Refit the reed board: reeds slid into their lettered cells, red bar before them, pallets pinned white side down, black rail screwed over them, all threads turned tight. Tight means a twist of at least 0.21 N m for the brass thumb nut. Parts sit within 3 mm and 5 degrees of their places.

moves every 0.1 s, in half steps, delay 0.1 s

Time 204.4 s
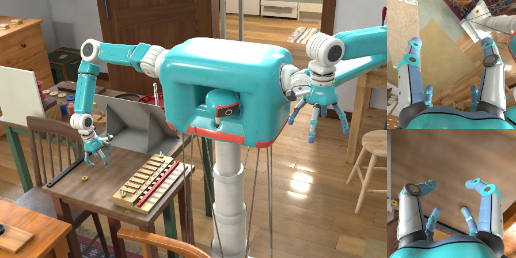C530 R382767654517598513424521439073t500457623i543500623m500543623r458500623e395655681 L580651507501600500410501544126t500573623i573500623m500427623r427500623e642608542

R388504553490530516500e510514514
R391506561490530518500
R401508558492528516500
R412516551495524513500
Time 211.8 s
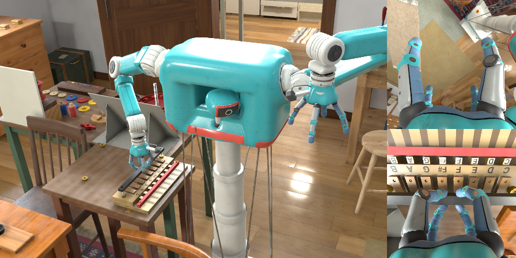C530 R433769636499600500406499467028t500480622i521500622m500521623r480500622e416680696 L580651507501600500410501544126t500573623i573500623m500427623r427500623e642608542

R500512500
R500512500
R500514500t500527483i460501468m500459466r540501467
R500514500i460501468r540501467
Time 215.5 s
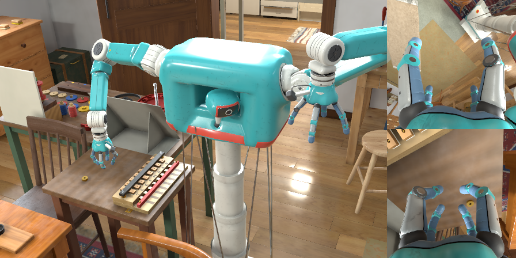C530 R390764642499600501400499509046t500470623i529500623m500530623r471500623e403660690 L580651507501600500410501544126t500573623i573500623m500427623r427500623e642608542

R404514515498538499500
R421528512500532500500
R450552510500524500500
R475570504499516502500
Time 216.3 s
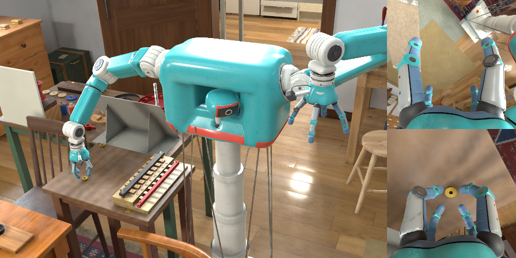C530 R365778646500600499410500544046t500470623i529500623m500530623r471500623e402678684 L580651507501600500410501544126t500573623i573500623m500427623r427500623e642608542

hold
hold
R501516503501500498500t500505500i496500500m500496500r504500500
R501530504m500495500r505500500
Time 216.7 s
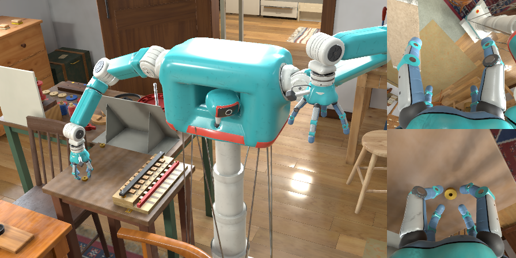C530 R365780646499600500410500543046t500470623i529500623m500530623r471500623e403679684 L580651507501600500410501544126t500573623i573500623m500427623r427500623e642608542

R501532503t500502500i499500500m500498500r502500500
R500528500t500505498i493500498m500492498r507500498
R500518500t500501500i498500500m500499500r501500500
hold
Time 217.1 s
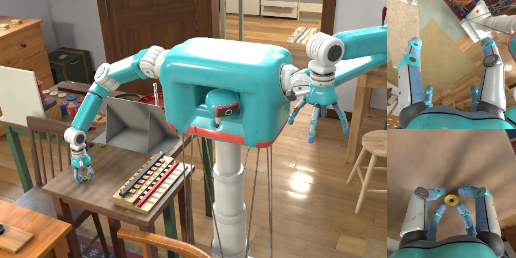C530 R366786646500600500410500543037t500475623i526500623m500525623r475500623e404684682 L580651507501600500410501544126t500573623i573500623m500427623r427500623e642608542

hold
Rt500499500
hold
hold
R499502502
R497500501
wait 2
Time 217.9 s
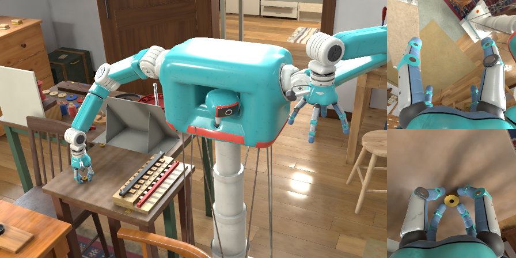C530 R366787646500600500410500543036t500475623i525500623m500525623r475500623e404684682 L580651507501600500410501544126t500573623i573500623m500427623r427500623e642608542

R500504500
hold
Rt500505500i496500500m500495500r505500500
hold
Rt500505500i496500500m500495500r505500500
Rt500505500i496500500m500495500r505500500
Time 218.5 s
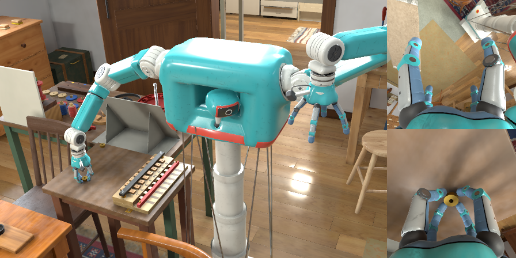C530 R365787646500600500410500543029t500479623i522500623m500521623r479500623e404684682 L580651507501600500410501544126t500573623i573500623m500427623r427500623e642608542

Rt500505500i496500500m500495500r505500500
Rt500505500i496500500m500495500r505500500
Rt500499500i498500500m500500499r500500499
Rt500505497i494500497m500492496r507500496
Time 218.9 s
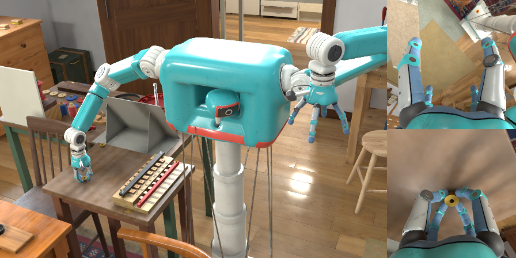C530 R365787646500600500410500543023t500482624i519500623m500519624r482500624e404684682 L580651507501600500410501544126t500573623i573500623m500427623r427500623e642608542

Rt500509495i488500494m500486493r513500493
Rt500513493i484500491m500482491r517500491
Rt500512494i485500492r516500492
Ri485500493
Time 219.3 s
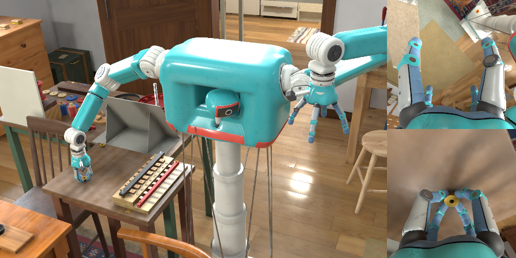C530 R365787646500600500410500543021t500483622i517500622m500518623r483500622e404684682 L580651507501600500410501544126t500573623i573500623m500427623r427500623e642608542

Rt500511495
hold
hold
R503480499
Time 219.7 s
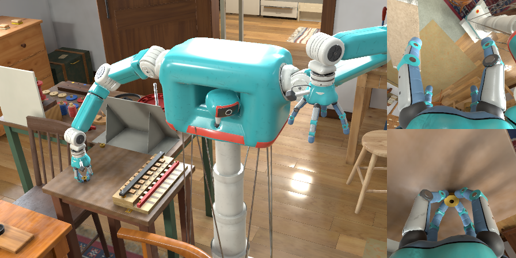C530 R365787646500600500410500543021t500483623i517500622m500517623r483500622e404684682 L580651507501600500410501544126t500573623i573500623m500427623r427500623e642608542

R506458494500498500500
R519440481500482500500
R537434468500462500500
R558442451501442498500
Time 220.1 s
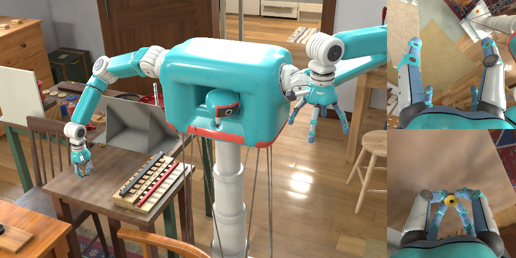C530 R368776643500600500406500535021t500483623i517500622m500517623r483500622e402677685 L580651507501600500410501544126t500573623i573500623m500427623r427500623e642608542

R573460437501428498500
R580478429500422500500
R583488428498420499500
R583492428499420497500
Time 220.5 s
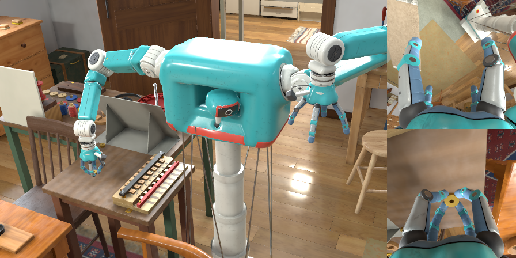C530 R385768630500600500402500481021t500483623i517500622m500517623r483500622e399669684 L580651507501600500410501544126t500573623i573500623m500427623r427500623e642608542

R583494428501422498500
R583494428500422500500
R583496428498422499500
R577498434499434497500
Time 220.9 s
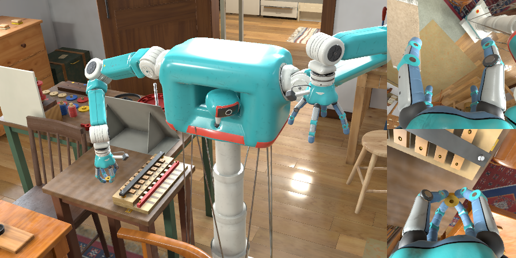C530 R400767616500600501424500435021t500483623i517500622m500517623r483500622e396676677 L580651507501600500410501544126t500573623i573500623m500427623r427500623e642608542

R568502441499450497500
R549508458500470500500
R531510473500488500500
R515508486
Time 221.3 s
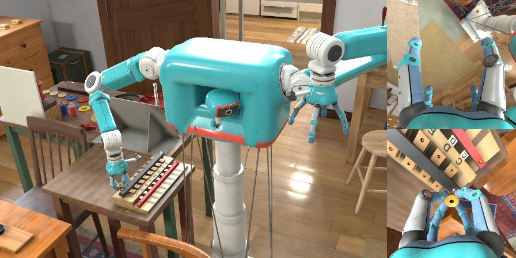C530 R416767603500600500456500410021t500483623i517500622m500517623r483500622e396687668 L580651507501600500410501544126t500573623i573500623m500427623r427500623e642608542

R503506497500500500500
hold
R500502500
hold
R501504503
hold
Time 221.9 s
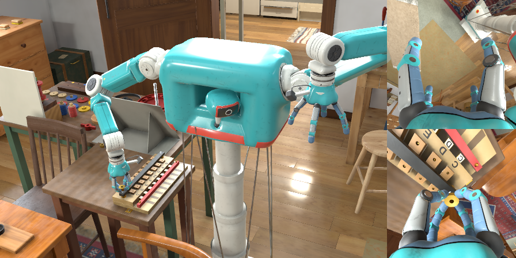C530 R417768602500600500456500410021t500483623i517500622m500517623r483500622e396689666 L580651507501600500410501544126t500573623i573500623m500427623r427500623e642608542

R499508502499500502500
R499510502
R500510500
R500508500
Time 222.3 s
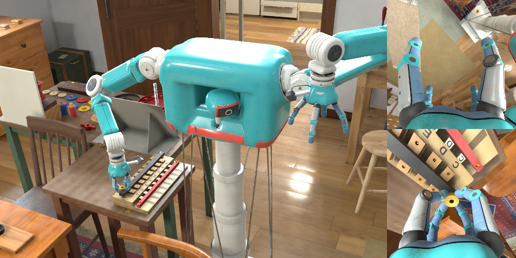C530 R417769602499600500456500410021t500483623i517500622m500517623r483500622e397690666 L580651507501600500410501544126t500573623i573500623m500427623r427500623e642608542

R500506500
Rm499484492r515499493
hold
hold
R500502500500522500500
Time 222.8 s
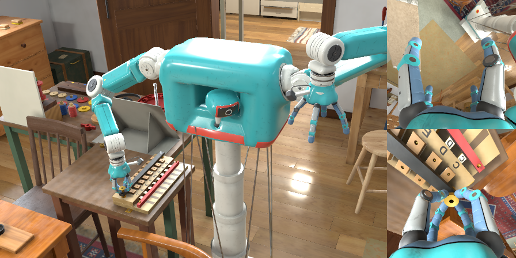C530 R417770602499600500456500410021t500483623i517500622m500517623r483500623e397690666 L580651507501600500410501544126t500573623i573500623m500427623r427500623e642608542

R500502500500548500500
R501502498500574500500
R501502498500596500500
R500502500500606500500
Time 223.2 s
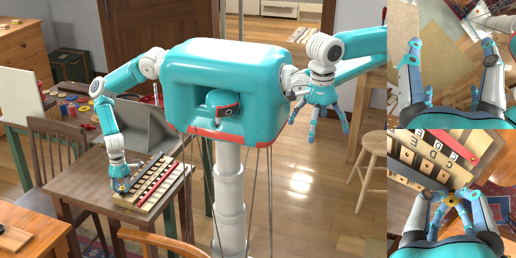C530 R417770602499600500436500423021t500483623i517500622m500517623r483500623e400693668 L580651507501600500410501544126t500573623i573500623m500427623r427500623e642608542

R500502500500606500500e540534518
R501502498502606501500
R501502498502606501500
R500502500500606500500
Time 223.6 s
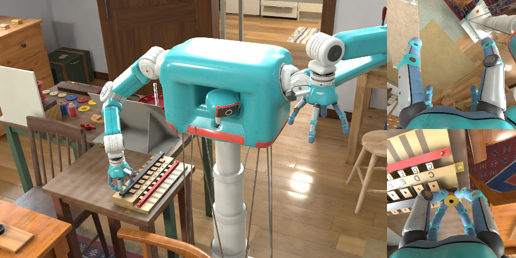C530 R417770602500600501400500501021t500483623i517500622m500517623r483500623e410702672 L580651507501600500410501544126t500573623i573500623m500427623r427500623e642608542

R500502500500606500500
R501502498500606500500t500512494i486499493m499484492r515499493e561540502
R501502498502606501500i486499493m499484492r515499493
R501502498502606501500i486499493m499484492r515499493
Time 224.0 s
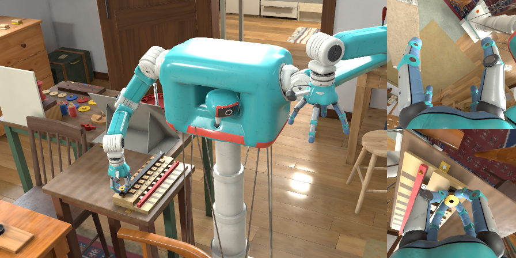C530 R417770602501600500431501572021t500483623i517500622m500517623r483500623e423711674 L580651507501600500410501544126t500573623i573500623m500427623r427500623e642608542

R501502498500600500500i486499493m499484492r515499493
R501502498500562500500i485499493m499484492r515499493e539520493
R501502498500520500500i485499493m499484492r515499493
R501502498500502500500i485499492m498484492r515499493
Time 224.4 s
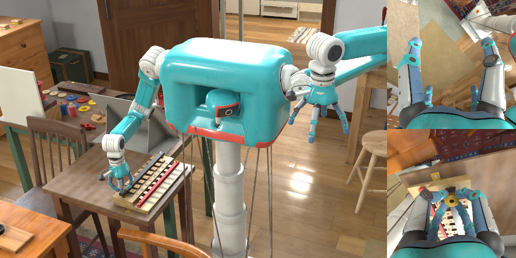C530 R417770603501600500488501599021t500483623i517500622m500517623r483500623e436719672 L580651507501600500410501544126t500573623i573500623m500427623r427500623e642608542

Rt500510495i488499494m498486494r513499494
Rt500508496i490499495m499489495r510499495
R501502498500498500500t500503499i496500499m500496499r504500499
R501502498500494500500t500499500i501500500m500501500r499500500
R500502500500482500500t500498500i502500500m500502500r498500500
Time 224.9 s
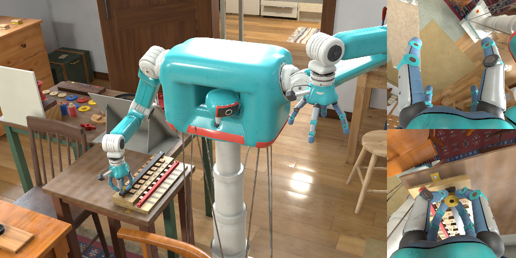C530 R417770602501600500491500600022t500483623i518500622m500518623r483500623e436718672 L580651507501600500410501544126t500573623i573500623m500427623r427500623e642608542

R500502500500464500500t500497500i503500500m500503500r497500500
R501502498500432500500t500496500i504500500m500504500r496500500
R500500500500402500500t500494500i506500500m500506499r494500500e429460509
R498502499498388499500m500505499
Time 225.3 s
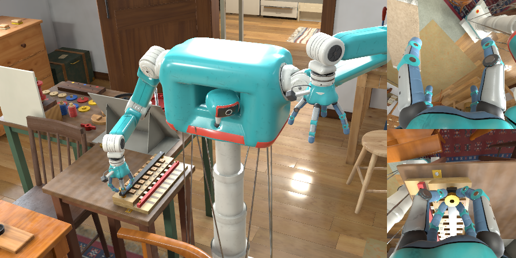C530 R417770602501600500462500593029t500479623i521500623m500521624r480500623e430716673 L580651507501600500410501544126t500573623i573500623m500427623r427500623e642608542

R500502500498388499500i502500500m500503500
R500502500500386500500i501500500
R500502500500386500500e430448488
R500502500500384500500
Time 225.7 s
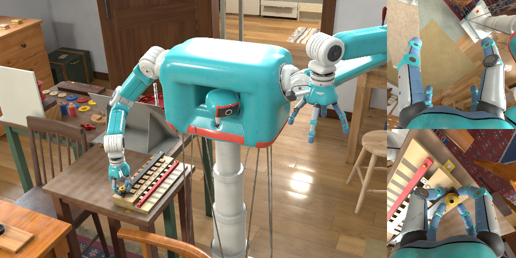C530 R417770602500600501410500544037t500475623i525500623m500526623r475500623e415706673 L580651507501600500410501544126t500573623i573500623m500427623r427500623e642608542

R499502502501384498500
R500502500501386498500
R500502500500386500500
R500502500498386499500
